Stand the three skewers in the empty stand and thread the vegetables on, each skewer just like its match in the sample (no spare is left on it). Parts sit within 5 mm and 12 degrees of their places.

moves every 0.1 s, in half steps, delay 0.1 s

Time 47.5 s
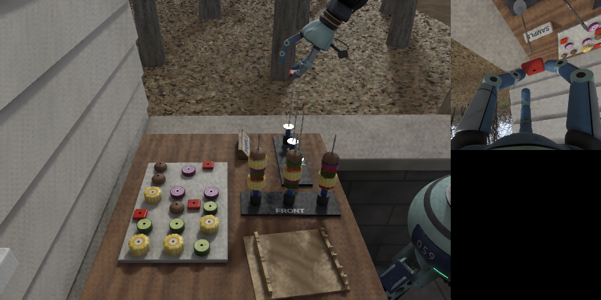C535 R549600500448585506428460443043t500491646i536521647m467519647e614516421

R499520497
R501526498
R501526498
R501522498
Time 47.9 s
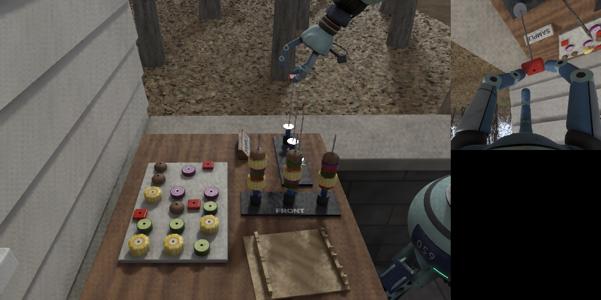C535 R549604500448585506428460443043t500491646i536521647m467519647e613517421

R500514500
hold
R500502500
hold
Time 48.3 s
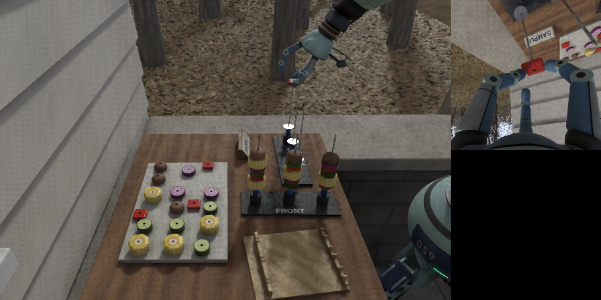C535 R549606500448585506428460443043t500491646i536521647m467519647e612517422

hold
R500518500
R500536500
R500554500
R500566500
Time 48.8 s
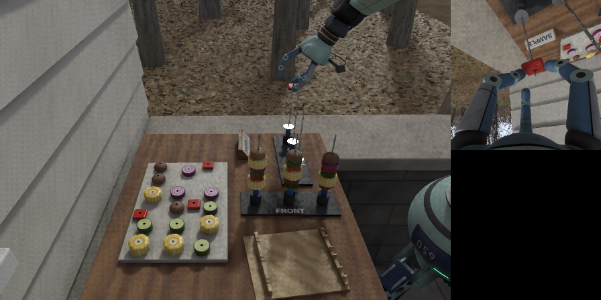C535 R549612500448585506428460443043t500491646i536521647m467519647e612518424

R500572500
R501572503
R501572503
R500570500
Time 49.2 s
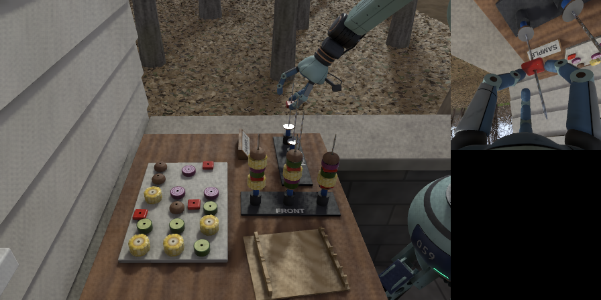C535 R549627500448585506428460443043t500491646i536521647m467519647e608522430

R500566500
R500562500
R500548500
R502530501
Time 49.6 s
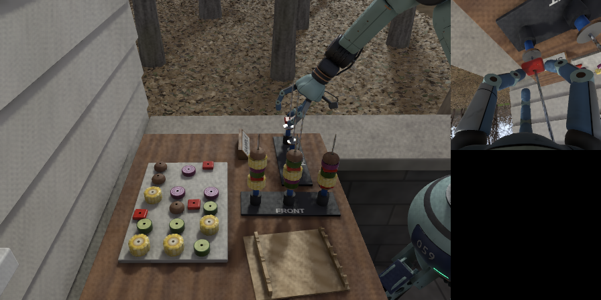C535 R549641500448585506428461443043t500491646i536521647m467519647e604527436

hold
R500502500
hold
hold
Rt500502501i506503501
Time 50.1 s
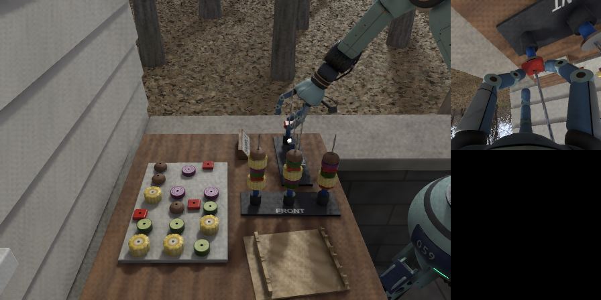C535 R549644500448585506428461443043t500491646i536521647m467519647e603528438

Rt500504500
Ri506504501
Rt500501500i506504500
Rt500498500i506503500
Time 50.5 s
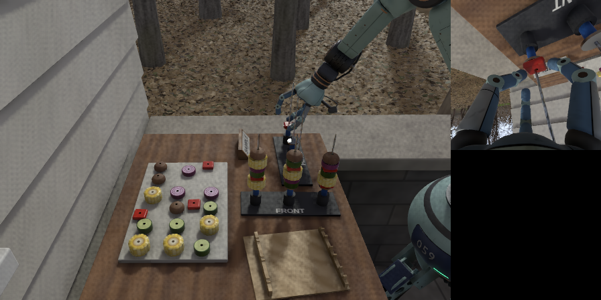C535 R549644500448585506428461443045t500494646i541524648m467519647e603528438

Ri506503500
Ri506503500
Ri506503499
Ri505503499
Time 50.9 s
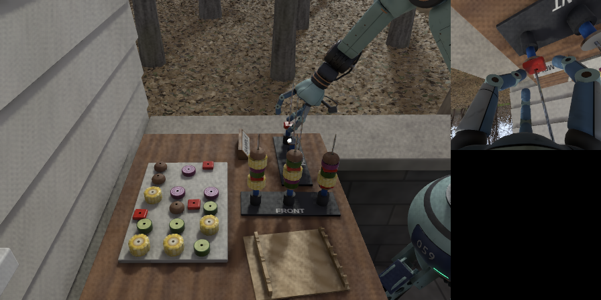C535 R549644500448585506428461443052t500492646i549529648m467519647e603528438

Ri505503499
hold
hold
R521498500
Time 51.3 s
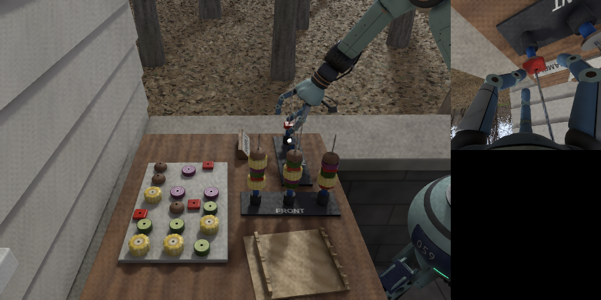C535 R549644500448585506428461443056t500492646i554531647m467519647e603528438

R542492501
R547478498
R539462496
R527432494
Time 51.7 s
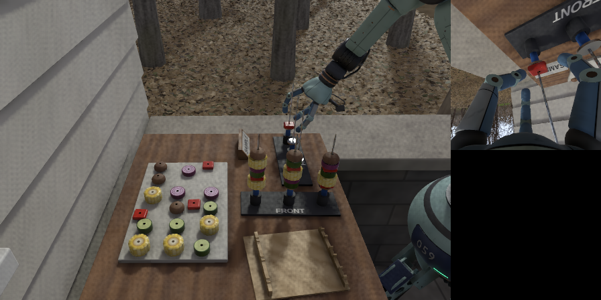C535 R556642500448585506428460443057t500492646i555532647m467519647e607526437

R519400493
R507384490
R498386487500502500500
R479398481498506499500
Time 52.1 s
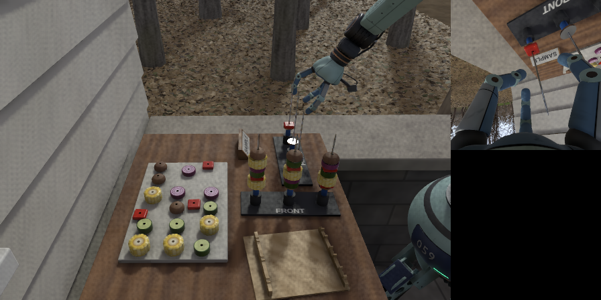C535 R560619498448585507428461443057t500492646i555532647m467519647e615516422

R458416472498508499500
R432436464499510502500
R413456458499510502500
R397476453497512501500
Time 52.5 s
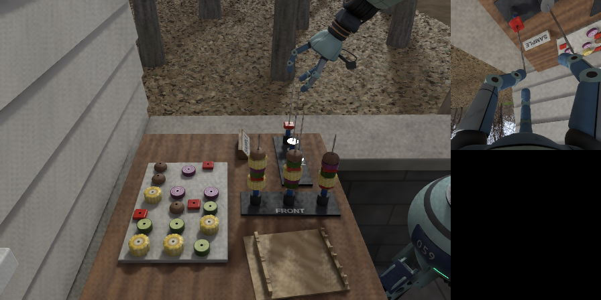C535 R549602492448585510424460448057t500492646i555532647m467519647e615514412

R390494449497512501500
R388510444497514501500
R392520443499516502500
R395530442499516502500
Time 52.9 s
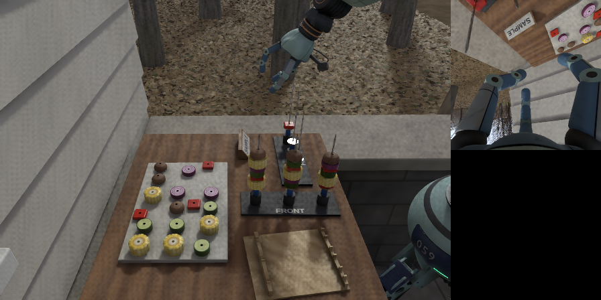C535 R525602480450585514419460457057t500492646i555532647m467519647e609516410

R397538442497514501500
R398546443497514501500
R401552442499516502500
R404556438499516504500
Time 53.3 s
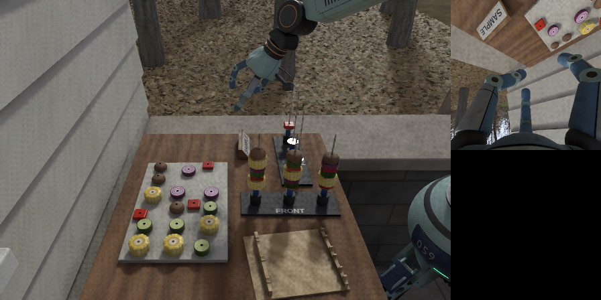C535 R506609469452586518415460465057t500492646i555532647m467519647e600520410

R408556440497514503500
R410560440497514501500
R408564440499514502500
R408564440499512502500
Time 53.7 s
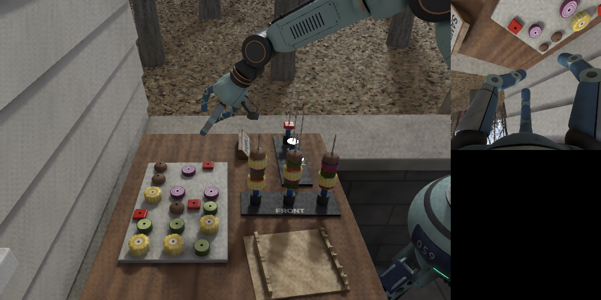C535 R486621456453585523412459475057t500492646i555532647m467519647e586529409

R412564441497510501500
R413566443497510501500
R413566443499508502500
R420564448
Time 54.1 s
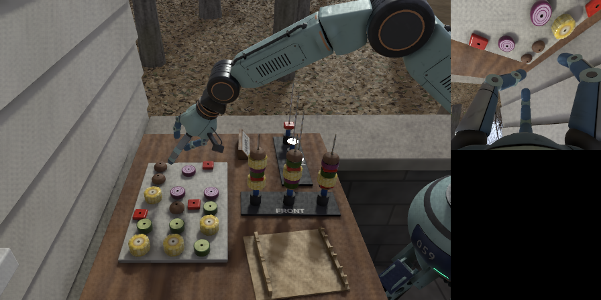C535 R464637442455586526411458484057t500492646i555532647m467519647e567548405

R432558456
R455546471
R474536483
R490518493
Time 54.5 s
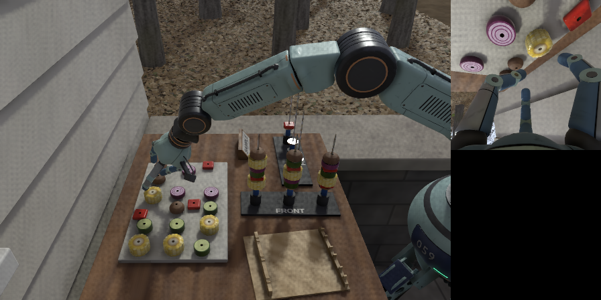C535 R452648433456585527410458484057t500492646i555532647m467519647e559560403

hold
hold
R499500502
hold
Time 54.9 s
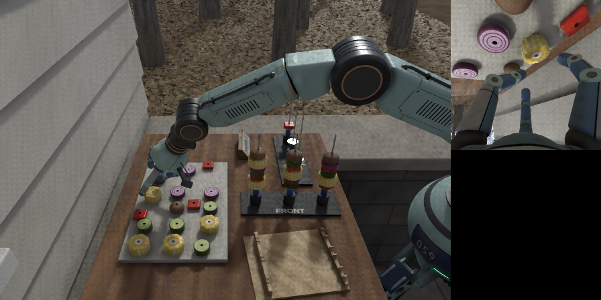C535 R450650432455585527411458484057t500492646i555532647m467519647e558563403

R500502500
R500512500
R500524500
R500532500
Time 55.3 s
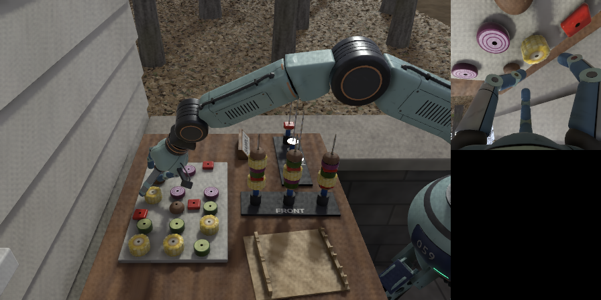C535 R450651432455585527411458484057t500492646i555532647m467519647e558563403

R500536500
R500530500
R500518500
hold
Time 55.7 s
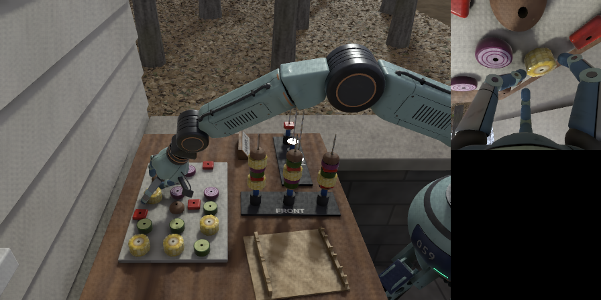C535 R450658433455585527411458484057t500492646i555532647m467519647e556567403

R500504500
hold
hold
Ri494496501
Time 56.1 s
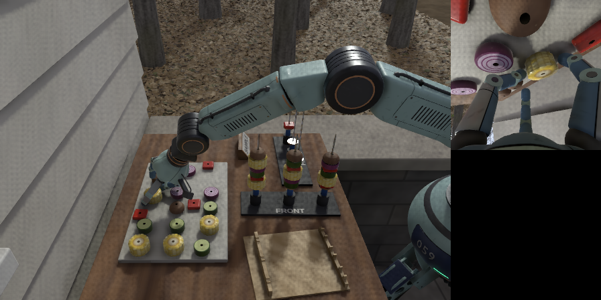C535 R450659433455585527411458484057t500492646i555532647m467519647e556568403

hold
Ri494496501
Ri494496500
Ri494497500
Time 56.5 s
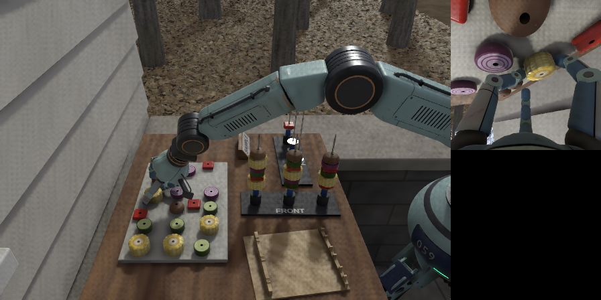C535 R450659432455585527411458484053t500492646i550529648m467519647e556568403

Ri494497500
Ri494497500
Rt500501500i494497500
hold
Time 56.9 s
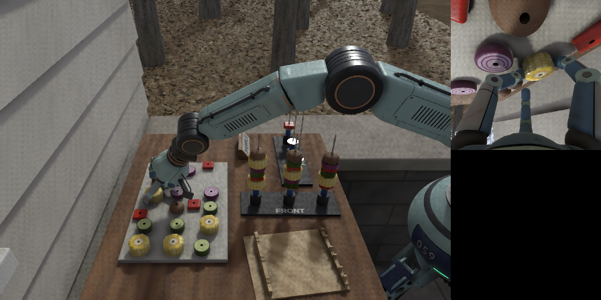C535 R450659432455585527411458484051t500491647i547527648m467519647e556568403

Rt500502500
hold
hold
R500478500
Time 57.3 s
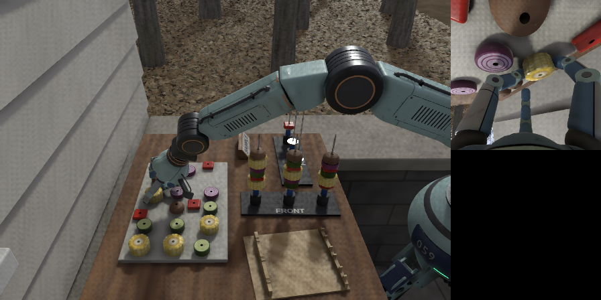C535 R450659432455585527411458484051t500492647i547528648m467519647e556567403

R504456501
R514442509
R529440520
R553436538
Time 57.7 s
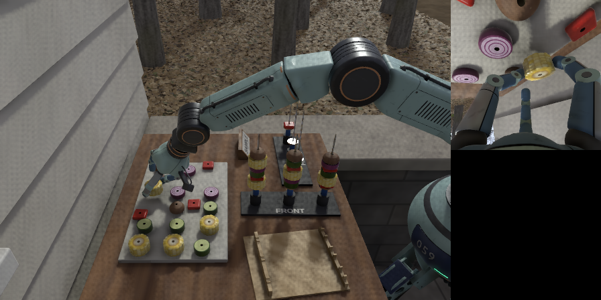C535 R451651433455585527411458484051t500491648i547528648m467519647e558562403

R574436551
R587440557
R590444560501500498500
R590448560
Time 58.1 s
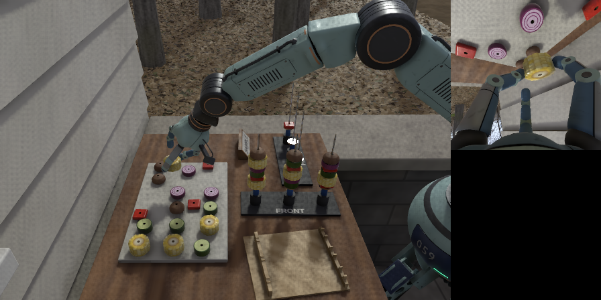C535 R466638443454585527411457484051t500491648i547528648m467519647e570544406

R591450562
R593452563501500498500
R595452564
R593454563
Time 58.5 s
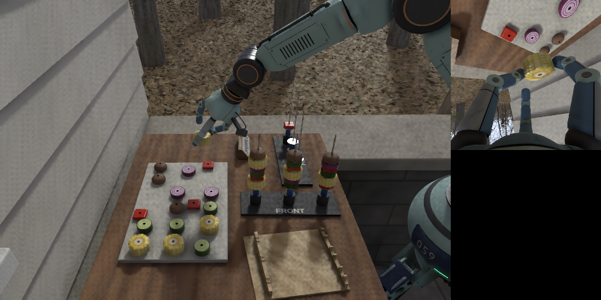C535 R486627457454585527411458483051t500491648i547528648m467519647e584530409

R595454564
R595456565501500496500
R595456565
R593456563503502499500
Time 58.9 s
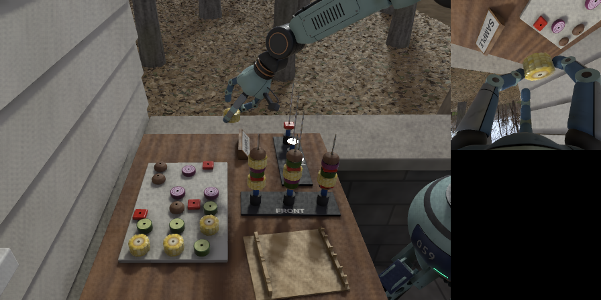C535 R506617470455585527411458483051t500491648i547528648m467519647e598521410

R595456564
R595458564501500498500
R595458565
R593462563501500498500
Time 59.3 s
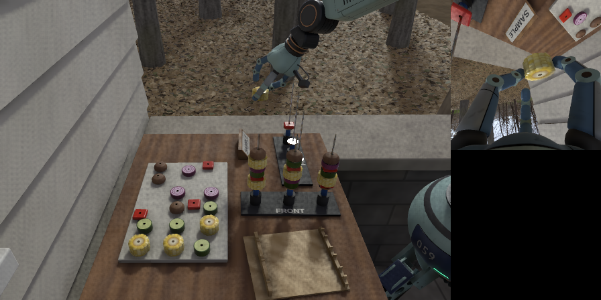C535 R527607484455585528411458483051t500491648i547528648m467519647e609516409

R588464559
R574472551
R558482541
R538494527
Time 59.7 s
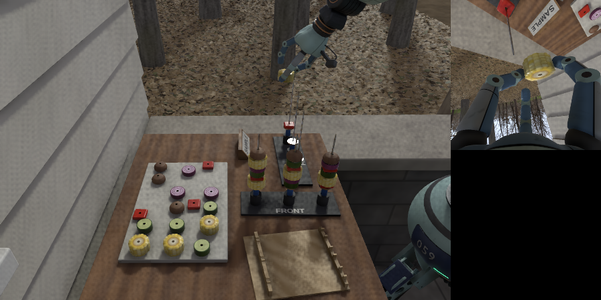C535 R548599498455585528411459483051t500491648i547528648m467519647e616513410

R519504512
R507506504
R501504503503502499500
hold
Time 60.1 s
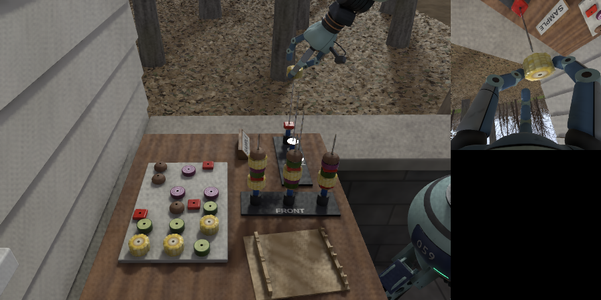C535 R552599501456585528410459483051t500491648i547528648m467519647e616513411

hold
R501514498
R499530497
R498534499
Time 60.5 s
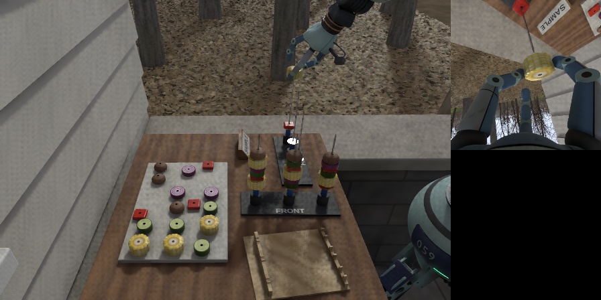C535 R552601501456585529410459483051t500491648i547528648m467519647e615514411

R500534500
R502546501
R502562501
R499572502
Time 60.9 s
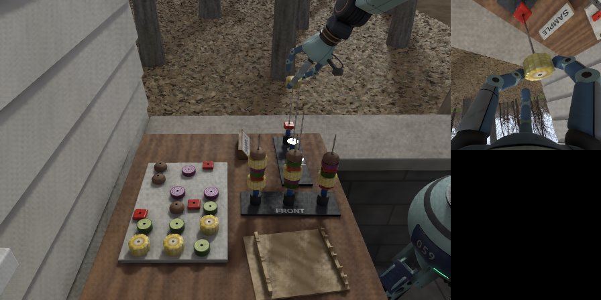C535 R552611501456585529410459483051t500491648i547528648m467519647e613515415

R500576500
R500576500
R500574500
R502572501
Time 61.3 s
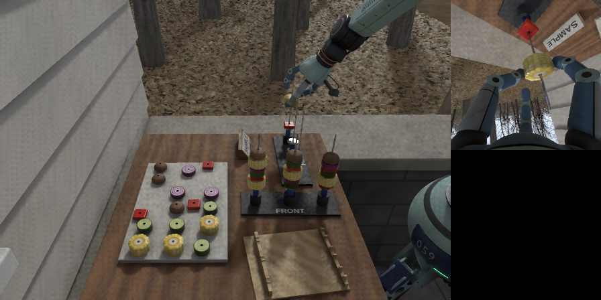C535 R552625501456585529410460483051t500491648i547528648m467519647e609518420

R502564501
R502548501
R500530500
R500514500
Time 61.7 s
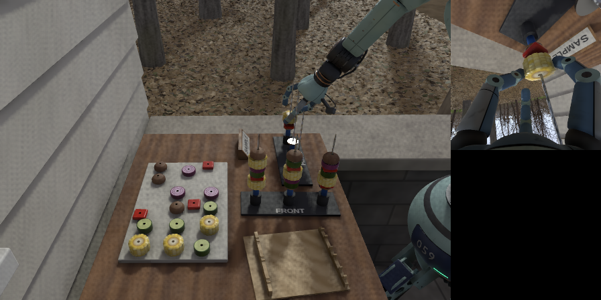C535 R552639501457585529410460484051t500491648i547528648m467519647e604523428

hold
hold
hold
Rt500501498i506503500
hold
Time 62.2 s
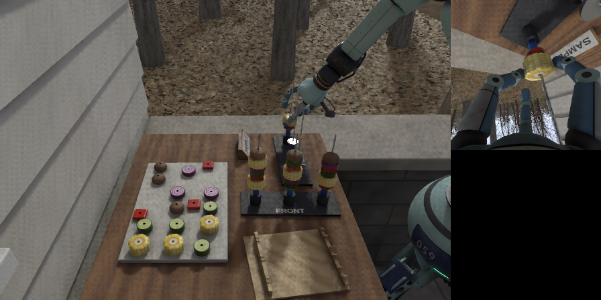C535 R552641501457585529410460484051t500491648i547528648m467519647e604523428

Rt500500498i506504499
hold
Rt500500501i501501500
Ri500499500
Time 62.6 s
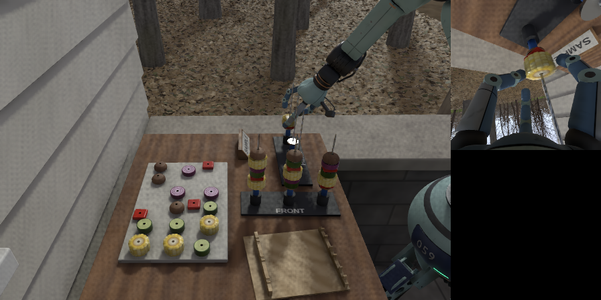C535 R552640501456585529410460484056t500492645i553532647m467519647e604523428

hold
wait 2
R520498490
R543494478
R563486465
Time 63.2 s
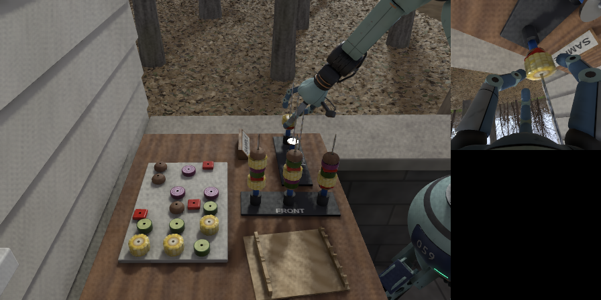C535 R553640500456585529410460484055t500492647i553531647m467519647e605522428

R571478460
R559462458
R539446462
R515426467
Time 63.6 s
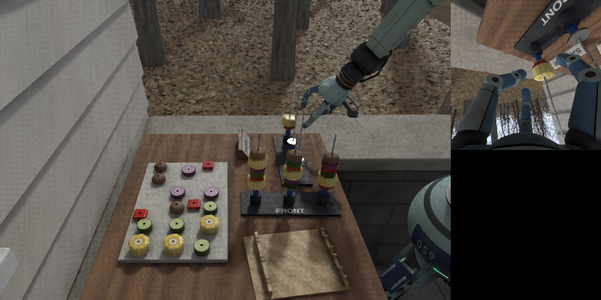C535 R567635492456585530410459483055t500492647i553531647m467519647e613516419

R493412468
R471414459
R454422448
R441434433
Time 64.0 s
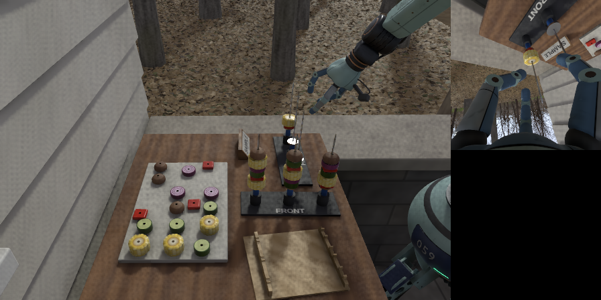C535 R566617484456585530410459483055t500492647i553531647m467519647e621511402

R433446420
R430456411
R428464410
R432470418497504501500
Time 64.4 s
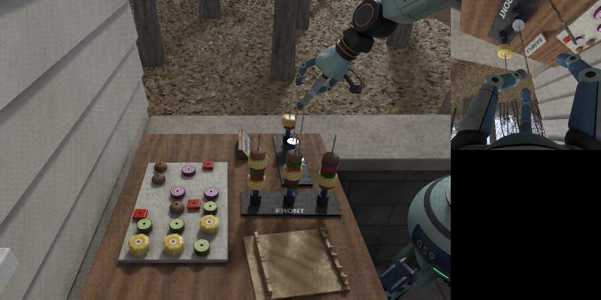C535 R550604465457585530410460483055t500492647i553531647m467519647e630510388

R440478424497510501500
R444482430497516501500
R446486433497520501500
R442488431497522501500
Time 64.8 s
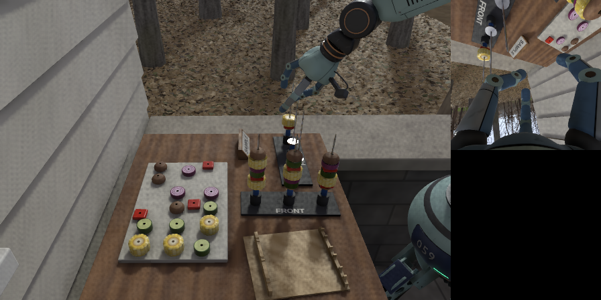C535 R539600451459585532409460490055t500492647i553531647m467519647e632509388

R439492426497524501500
R431498420497528501500
R422504415499532502500
R415518417499532502500
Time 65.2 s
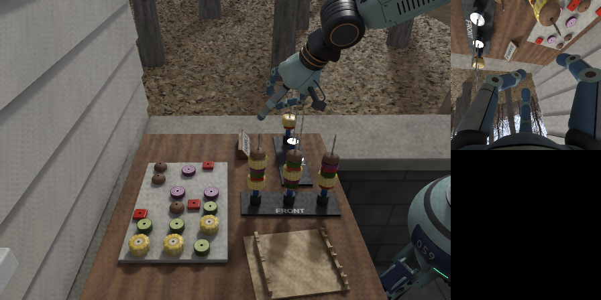C535 R526598435465585539409460507055t500492647i553531647m467519647e625510391

R415536423497530501500
R424556441497522501500
R434572458499514502500
R444590478
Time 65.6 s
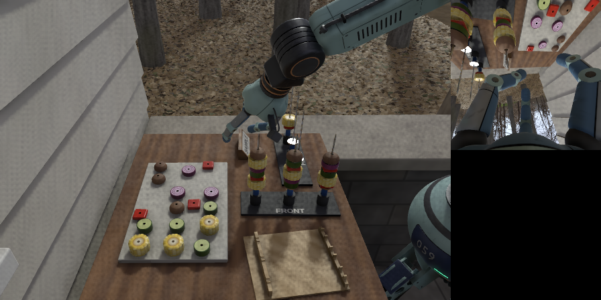C535 R506607417475585546413460527055t500492647i553531647m467519647e600519389

R451604495499502502500
R457614503
R462616507
R468608507
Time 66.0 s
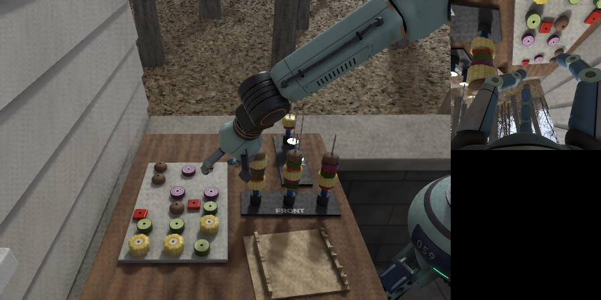C535 R496630416476585547413459529055t500492647i553531647m467519647e583531388

R477594507
R486572506
R492548504
R499522502
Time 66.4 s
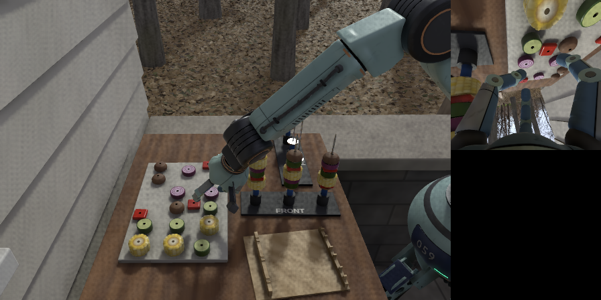C535 R491648417475585546413459529055t500492647i553531647m467519647e574539389

hold
R502500501
R500500500
R500502500
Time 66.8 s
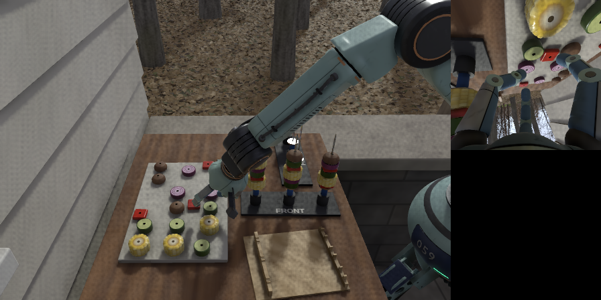C535 R492650417475585546413459529055t500492647i553531647m467519647e574539389

R500512500
R500524500
R498532499
R498536499
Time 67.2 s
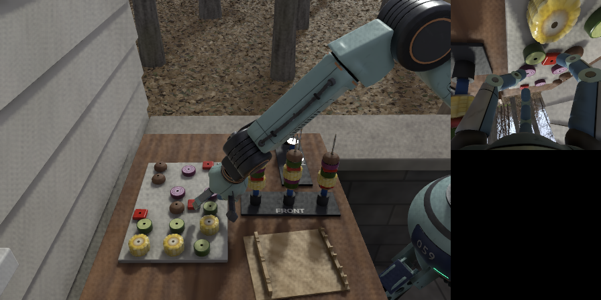C535 R492654417475585546413459529055t500492647i553531647m467519647e572541389

R500528500
R502518501
R500508500
hold
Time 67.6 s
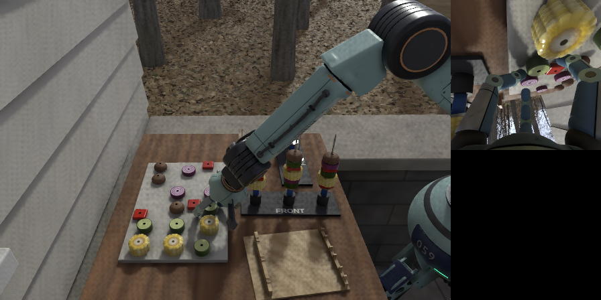C535 R492659417475585546413459529055t500492647i553531647m467519647e570544388

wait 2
Ri494496501
hold
Ri494497500
Ri494497500
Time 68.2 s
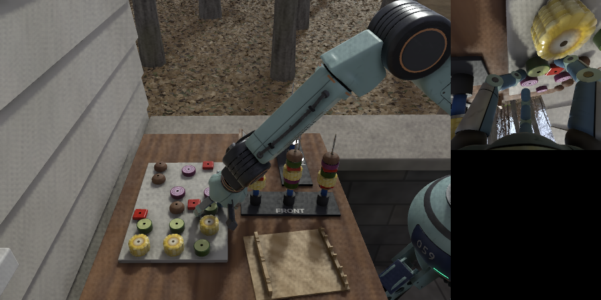C535 R491659417475585546413459529052t500492647i549528648m467519647e570544388

Ri494497500
Ri494496500
Ri494496500
Ri494497500
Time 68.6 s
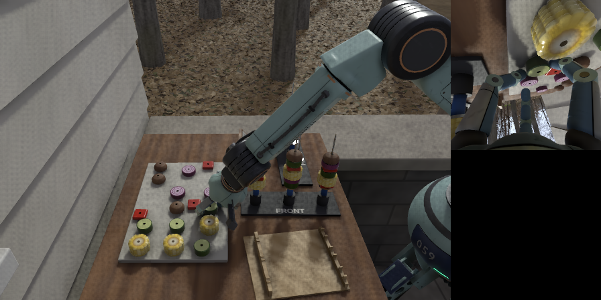C535 R491659417475585546413459529046t500492647i542524648m467519647e570544388

Ri494497499
Ri494497499
Ri494496499
Ri494496499
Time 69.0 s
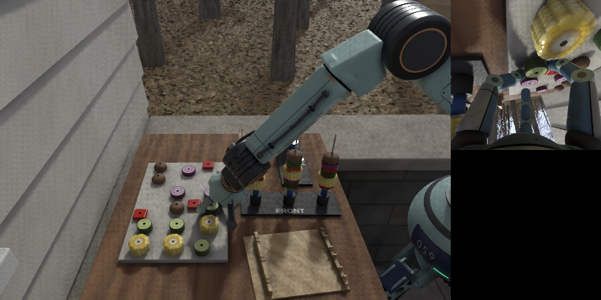C535 R491659417475585546413459529044t500492647i538523647m467519647e570544388

R500498500
R502476501
R502448501
R502414507500498500500
